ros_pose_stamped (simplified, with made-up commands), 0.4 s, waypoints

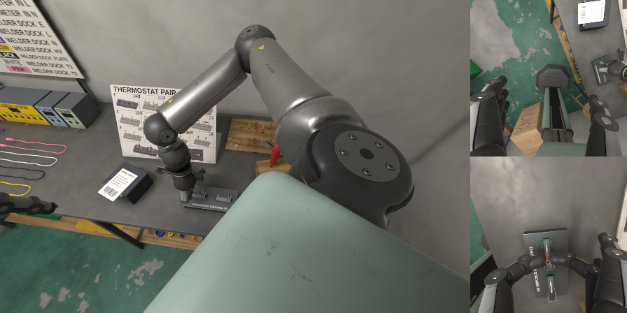R 421 -218 62, 4 -6 -100, 50 -87 7, 2, tips 0 -12 129, 23 84 142, 0 8 130, -23 83 143. L 398 102 403, 0 0 -100, 0 -100 0, 126, tips 0 76 145, 23 -74 147, 0 -74 147, -23 -74 147. Base. Head -52 52. Camera 101 -60 675, 38 -48 -79, -79 -62 0
right_pose: {position: {x: 0.4205, y: -0.2182, z: 0.0624}, orientation: {x: 0.966, y: 0.257, z: 0.010, w: 0.034}}
right_gripper: {position: 0.0023}
right_thumb: {thumb_x: 0.0000, thumb_y: -0.0119, thumb_z: 0.1287}
right_index: {index_x: 0.0230, index_y: 0.0839, index_z: 0.1425}
right_middle: {middle_x: 0.0000, middle_y: 0.0081, middle_z: 0.1303}
right_ring: {ring_x: -0.0230, ring_y: 0.0825, ring_z: 0.1429}
left_pose: {position: {x: 0.3981, y: 0.1024, z: 0.4032}, orientation: {x: -1.000, y: 0.000, z: 0.001, w: 0.000}}
left_gripper: {position: 0.1261}
left_thumb: {thumb_x: 0.0000, thumb_y: 0.0757, thumb_z: 0.1449}
left_index: {index_x: 0.0230, index_y: -0.0740, index_z: 0.1466}
left_middle: {middle_x: 0.0000, middle_y: -0.0740, middle_z: 0.1466}
left_ring: {ring_x: -0.0230, ring_y: -0.0740, ring_z: 0.1466}
base: {forward: 0.0000, left: 0.0000, turn_left: 0.000}
head: {pan: -0.907, tilt: 0.909}

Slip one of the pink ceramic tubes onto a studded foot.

right_pose: {position: {x: 0.4210, y: -0.2178, z: 0.0570}, orientation: {x: 0.966, y: 0.257, z: 0.010, w: 0.034}}
right_gripper: {position: 0.0000}
right_thumb: {thumb_x: 0.0000, thumb_y: -0.0092, thumb_z: 0.1278}
right_index: {index_x: 0.0230, index_y: 0.0836, index_z: 0.1427}
right_middle: {middle_x: 0.0000, middle_y: 0.0032, middle_z: 0.1275}
right_ring: {ring_x: -0.0230, ring_y: 0.0831, ring_z: 0.1422}
base: {forward: 0.0002, left: 0.0002, turn_left: 0.000}
